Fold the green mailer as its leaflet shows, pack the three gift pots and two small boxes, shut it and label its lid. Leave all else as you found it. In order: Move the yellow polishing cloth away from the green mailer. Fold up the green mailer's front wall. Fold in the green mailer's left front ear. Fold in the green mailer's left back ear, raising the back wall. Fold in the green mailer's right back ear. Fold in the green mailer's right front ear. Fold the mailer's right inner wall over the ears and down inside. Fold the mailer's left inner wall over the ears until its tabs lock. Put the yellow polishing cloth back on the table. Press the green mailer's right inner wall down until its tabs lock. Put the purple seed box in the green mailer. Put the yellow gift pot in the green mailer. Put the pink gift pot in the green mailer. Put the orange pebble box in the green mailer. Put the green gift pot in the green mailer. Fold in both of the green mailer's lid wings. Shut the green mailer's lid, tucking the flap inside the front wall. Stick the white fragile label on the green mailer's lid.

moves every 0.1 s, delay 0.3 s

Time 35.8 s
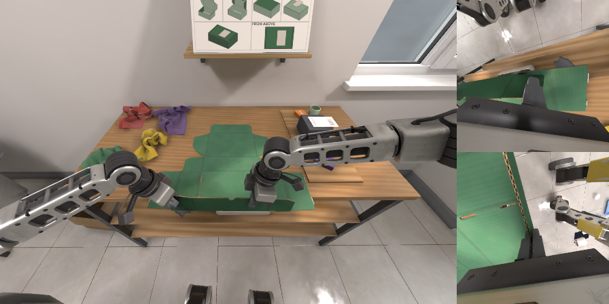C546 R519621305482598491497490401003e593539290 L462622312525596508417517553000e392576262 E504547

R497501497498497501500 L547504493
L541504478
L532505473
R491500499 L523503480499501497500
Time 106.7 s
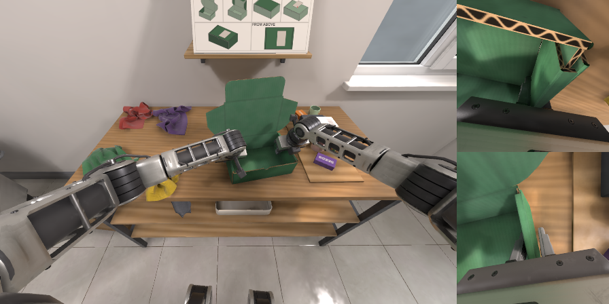C546 R559629368493592539598500520012e592563283 L500628357491589546402500481009e443574297 E504547

R500511500 L500509500
R500512500502500500518 L500510500500500501521
L500511500
hold
L499509500
hold
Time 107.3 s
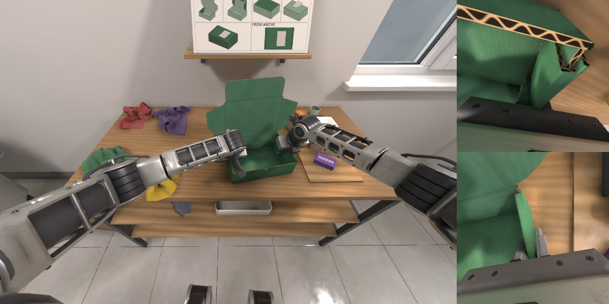C546 R559629368492592538598500520030e592563283 L501629357491589545402500481029e443574297 E504547

hold
R500511501 L499508500
R500504501 L499503500
R500497501 L499497500
R500489501 L499489500
R501484501 L499483501
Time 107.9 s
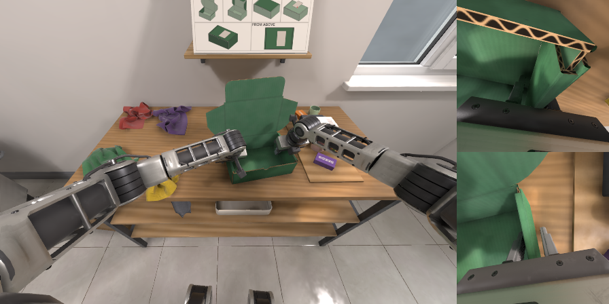C546 R559629368492592538598500520030e592563283 L501629357492589545402500481030e443574297 E504547

R501488501 L500487501
R500496500
L500500500
hold
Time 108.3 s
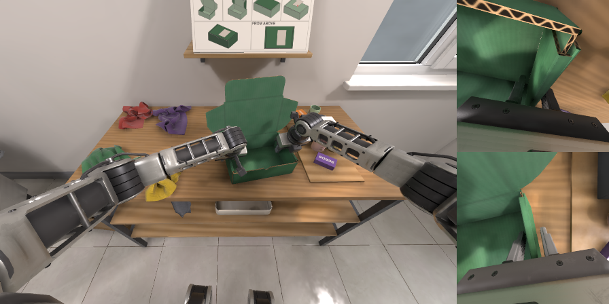C546 R559624367492591540598499520030e594561282 L500624356491589545402500481030e442573297 E504547

R500497500 L500497500
R500481500 L500481500
R500462500500501501500 L499462500
R501452494499506502500 L493452496499503500500e486482510
